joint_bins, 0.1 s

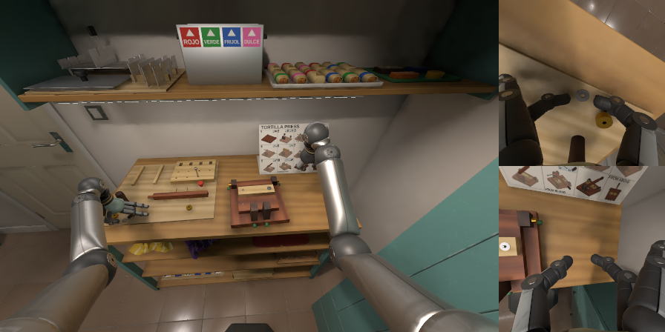R joints 40 6 -5 88 -18 -109 94, 698 -268 231, 33 -21 -92, 17 -94 28, 27, tips 0 -23 145, 23 101 130, 0 22 147, -23 101 131. L joints 34 23 34 53 -18 -94 -85, 562 590 15, 0 -3 -100, -45 89 -3, 32, tips 0 26 129, 23 -99 132, 0 -24 131, -23 -102 129. Torso joints 851. Base. Head 0 41. Camera 140 2 725, 75 0 -66, 0 -100 0

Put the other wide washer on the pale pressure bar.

128 128 128 128 128 128 128 55 128 128 128 128 128 128 128 128 128 128 128 128 128 128 128 127 128 129 128 64 128 128 128 128 128 128 128 128 128 128 128 128 128 128 128 128 128 128
